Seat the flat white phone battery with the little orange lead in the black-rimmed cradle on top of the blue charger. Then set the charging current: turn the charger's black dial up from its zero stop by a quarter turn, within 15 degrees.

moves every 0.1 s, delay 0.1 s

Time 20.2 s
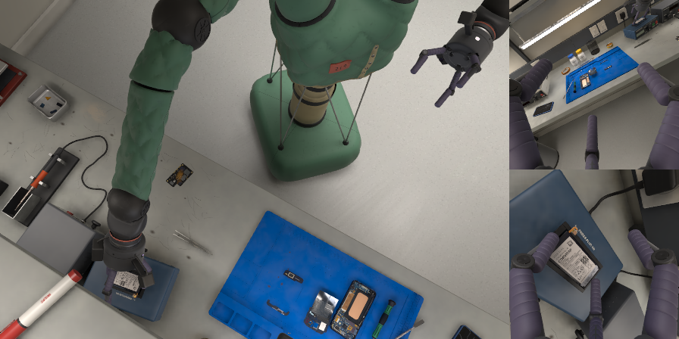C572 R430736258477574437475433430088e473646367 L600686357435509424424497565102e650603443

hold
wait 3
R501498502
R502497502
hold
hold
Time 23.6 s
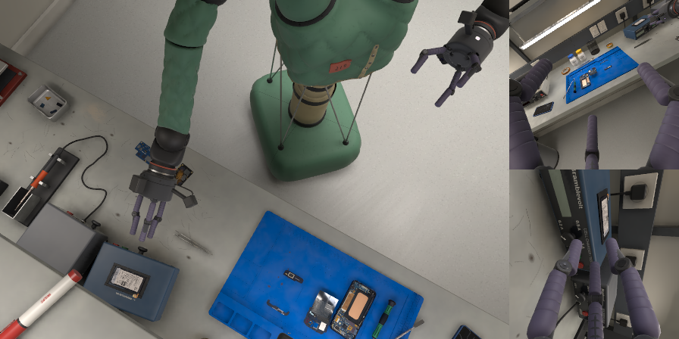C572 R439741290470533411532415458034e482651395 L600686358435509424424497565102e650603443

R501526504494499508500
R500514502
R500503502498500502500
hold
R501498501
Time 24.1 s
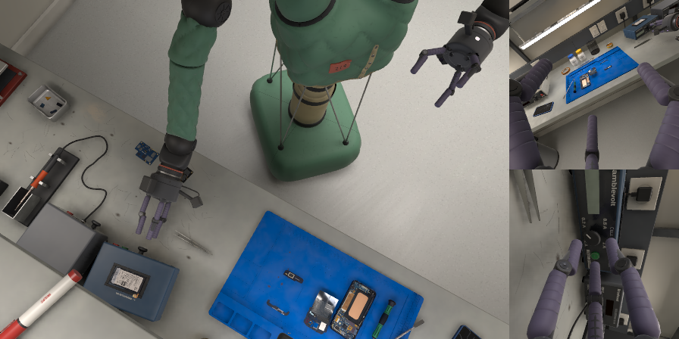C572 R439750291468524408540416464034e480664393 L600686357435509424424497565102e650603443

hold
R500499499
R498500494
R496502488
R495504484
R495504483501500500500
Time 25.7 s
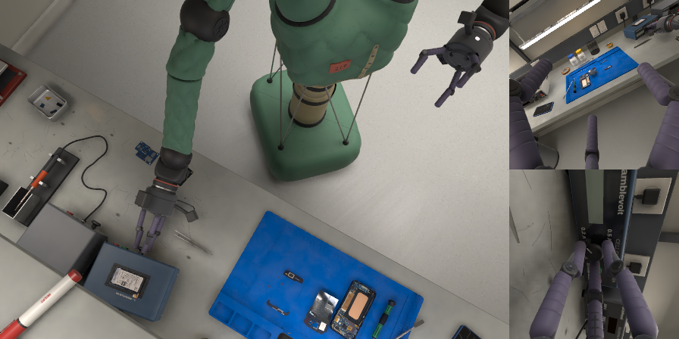C572 R436753283468525408540416463024e479669388 L600686357435509424424497565102e650603443

R501498501492505480500
R501498501488509467500
R501498501484512457500
R501498501482514451500
R501498500481514448500e498499497
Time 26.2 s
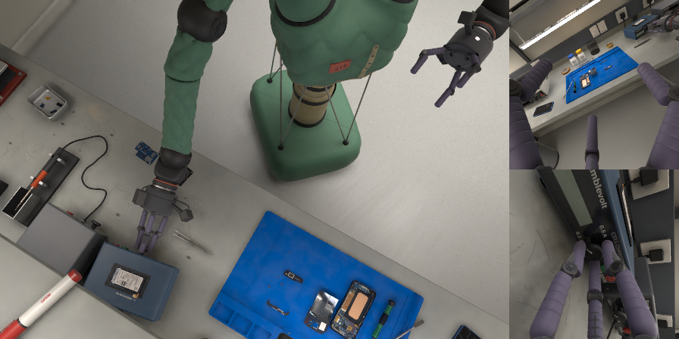C572 R436753283469525408502404473024e478668387 L600686357435509424424497565102e650603443

R500498500481515447500
R500498501481515447500
R500498501481515447500
R500498501482514449500
R500498501484513455500
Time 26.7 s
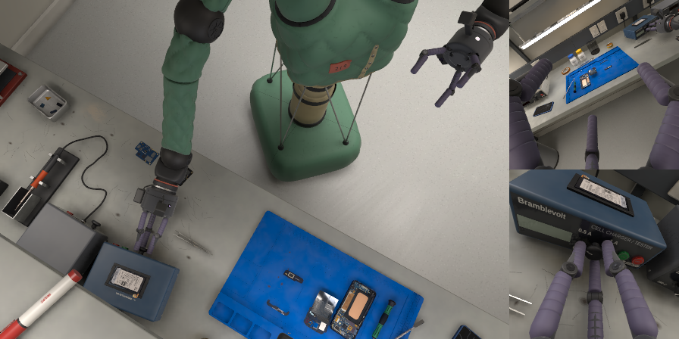C572 R436753283468524408432427504024e477667386 L600686357435509424424497565102e650603443

R501498501487511464500
R501498501491507477500
R501498501495504488500
hold
hold
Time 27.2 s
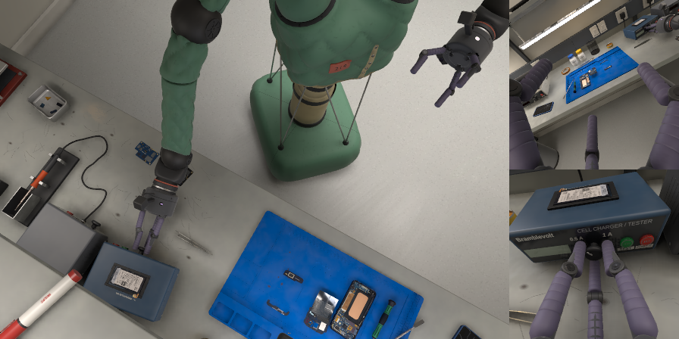C572 R436753283468525409410461521024e476666385 L600686357435509424424497565102e650603443

hold
R501498501499500500510
R501498501499500500507
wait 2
R500497501
hold
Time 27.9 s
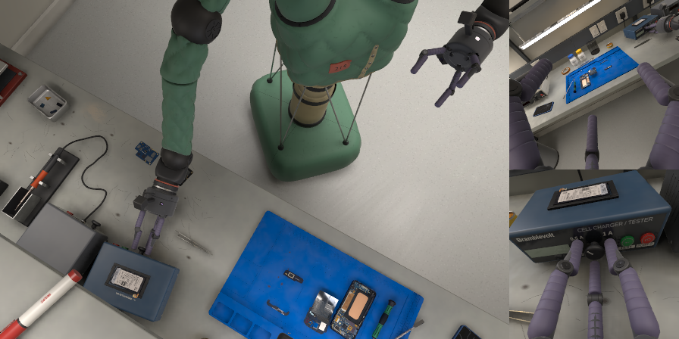C572 R436753283468524408410462521031e476666385 L600686357435509424424497565102e650603443

R500497503
R503495508
R506492515
R508484522502500500500
R509477526505500499539
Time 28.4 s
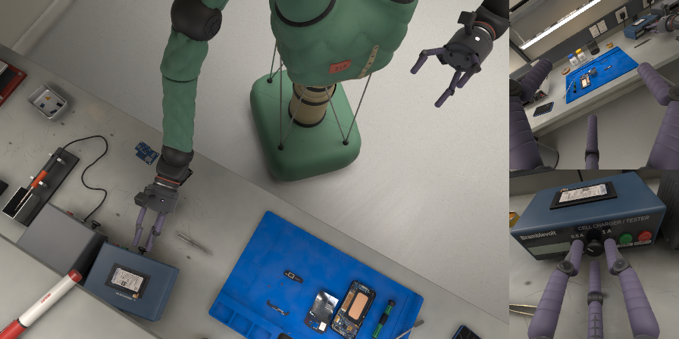C572 R437752285468524408410462522031e476665386 L600686357435509424424497565102e650603443

R509467527508500497500
R510460527512500496500
R509457525513500495500e514445527
R509460522513500495500
R507466518511500496500
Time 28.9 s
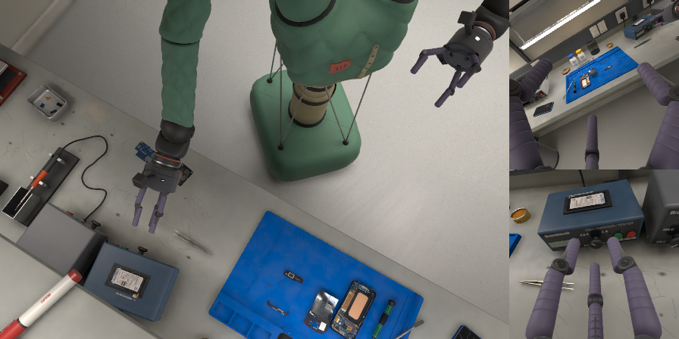C572 R441738296469538413408463517047e479646394 L600686357435509424424497565102e650603443

R506473514509500497500
R503482510
hold
hold
hold
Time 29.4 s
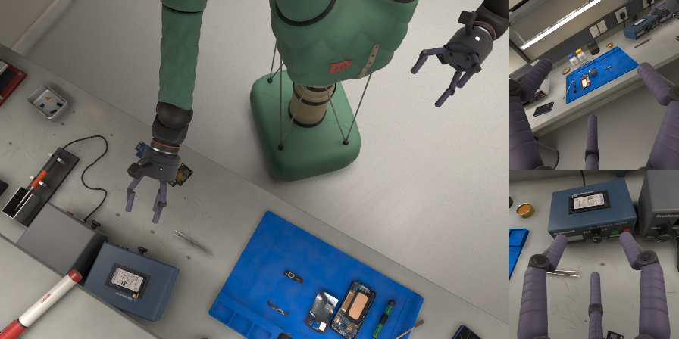C572 R442730301470547417407465513070e483633401 L600686357435509424424497565102e651603442

hold
hold
hold
hold
hold
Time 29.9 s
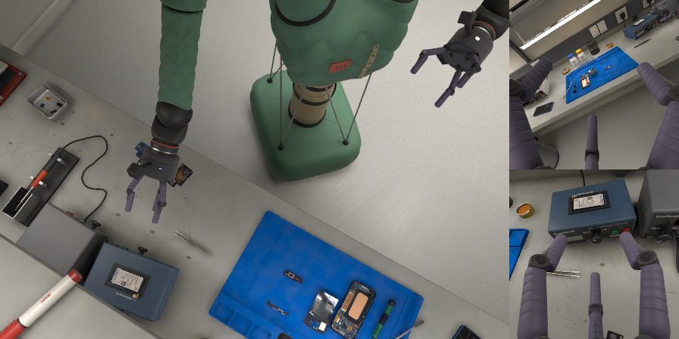C572 R442730300470547417407465513070e483633401 L600686357435509424424497565102e651603442

hold
hold
hold
hold
hold
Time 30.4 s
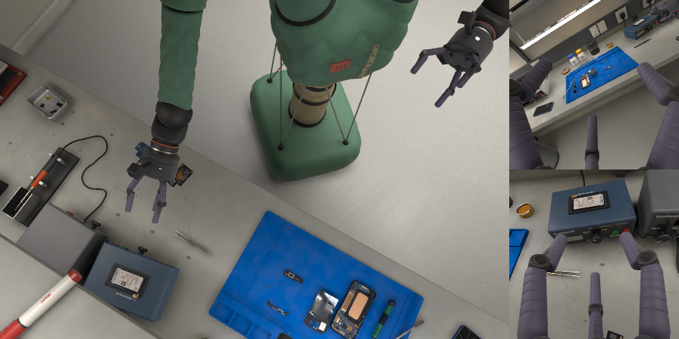C572 R442730300470547417407465513070e483633401 L600686357435509424424497565102e651603442

done
